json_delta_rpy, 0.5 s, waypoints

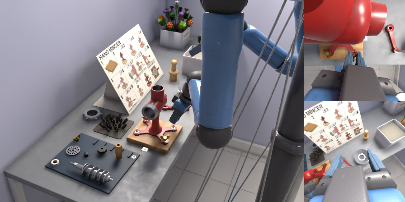R 413 -160 281, 73 0 -68, 0 -100 0, 78. L 326 77 79, 37 7 -93, 19 -98 0, 15. Base. Camera -384 931 901, 58 -59 -55, -71 -71 1

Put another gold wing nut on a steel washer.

{"right": {"position": {"x": 0.0, "y": 0.3, "z": 0.1}}, "left": {"position": {"x": -2.9, "y": 1.1, "z": -9.0}, "rotation": {"roll": 0.0, "pitch": 0.0, "yaw": -1.0}, "grip": 0.00}}
